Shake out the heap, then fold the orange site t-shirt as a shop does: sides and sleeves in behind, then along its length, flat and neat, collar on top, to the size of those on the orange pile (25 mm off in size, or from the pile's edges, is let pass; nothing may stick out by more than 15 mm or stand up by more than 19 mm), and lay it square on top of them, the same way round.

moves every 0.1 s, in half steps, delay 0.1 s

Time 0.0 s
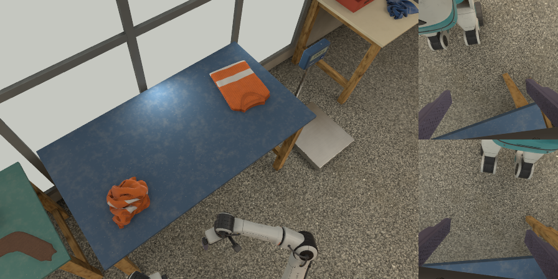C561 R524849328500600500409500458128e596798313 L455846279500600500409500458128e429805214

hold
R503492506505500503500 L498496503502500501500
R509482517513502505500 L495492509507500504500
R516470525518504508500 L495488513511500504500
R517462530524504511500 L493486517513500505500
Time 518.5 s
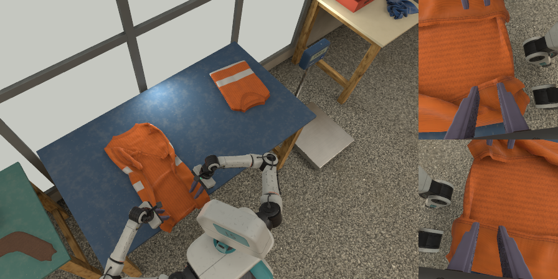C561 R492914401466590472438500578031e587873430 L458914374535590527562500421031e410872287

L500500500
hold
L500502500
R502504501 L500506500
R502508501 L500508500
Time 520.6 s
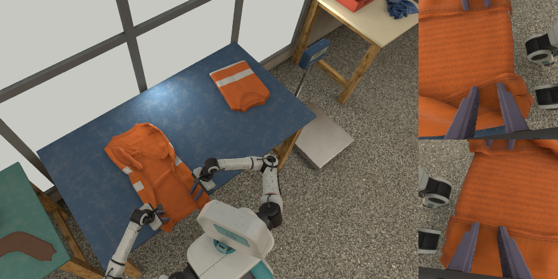C561 R492920401466590473438500578031e588875429 L458920374535590527562500421031e410874286

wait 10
R499502502
R499504502 L500502500
hold
R500504500 L500504500
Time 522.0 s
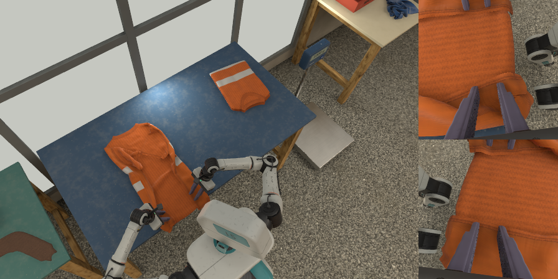C561 R492920401466590472438500578031e588875429 L457920374535590528562500421031e410874286

R500506500500500500496 L500504500500500500496
hold
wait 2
R500506500501500498494 L498504499499500502495
hold
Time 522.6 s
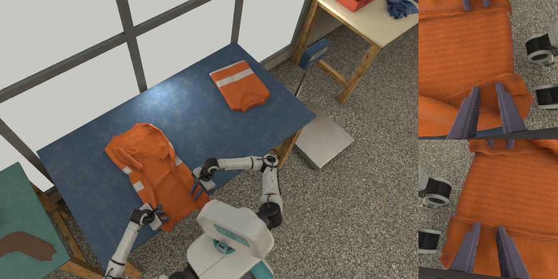C561 R492920401465590473438500578022e588875429 L457920374535590528562500421022e410874285

R500506500500500500495 L500504500500500500495
hold
R500504500500500500495 L499504502498500499495
hold
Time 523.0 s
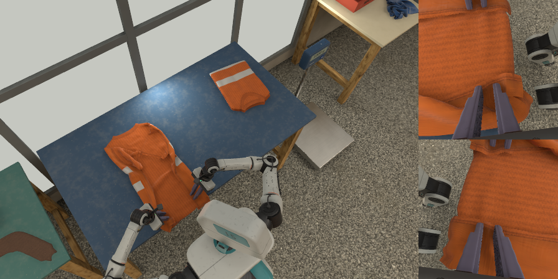C561 R492920401465590473438500578014e588875429 L457921374535590528562500421013e410875286

R499506502501500498493 L500502500500500500493
R500506500501500498493 L500502500500500500493
R500504500500500500495 L500504500500500500495
hold
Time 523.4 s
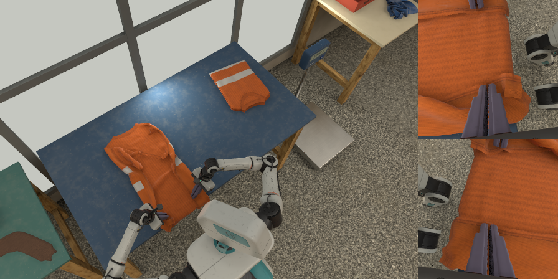C561 R492920401466590473438500578004e588875429 L457921374535590527562500421000e410875286

hold
L500502500
R500506500
hold
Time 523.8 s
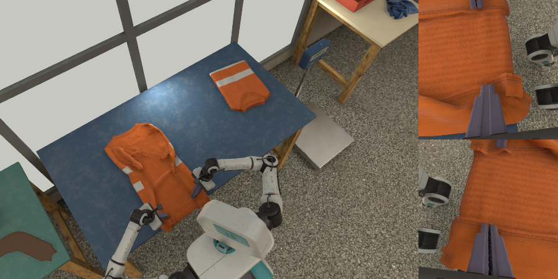C561 R492920401465590473438500578002e588875429 L457920374535590528562500421000e410875285

hold
hold
L500504500
hold
R500504500 L500502500
hold
R500506500
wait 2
R500500500 L500498500
R500494500 L502492501
R497488498 L504486505
